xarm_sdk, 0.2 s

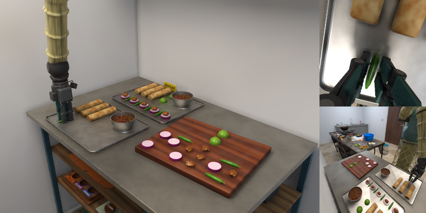R 669 110 22, 0 0 -100, -25 -97 0, 19. Base. Camera -115 -866 639, 76 48 -43, 53 -85 0
arm.set_servo_cartesian([669.4, 110.0, 22.1, 179.9, 0.0, -14.3])
arm.set_gripper_position(147)
base.move(0.0, 0.0, 0.0)

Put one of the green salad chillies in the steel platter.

arm.set_servo_cartesian([669.6, 110.0, 30.8, 179.8, -0.1, -14.3])
arm.set_gripper_position(148)
base.move(0.1, 0.0, 0.0)
